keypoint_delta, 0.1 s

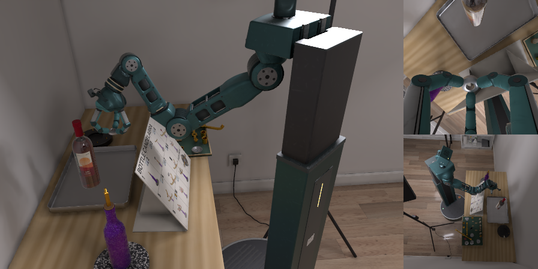R -314 588 988, -7 100 -5, 88 9 48, 27, tips 0 -23 136, 18 11 136, -19 11 136. Base. Camera 901, -1 52 85, 100 2 0

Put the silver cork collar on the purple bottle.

R501494433518502506489499498t500502498i496498498m504498498
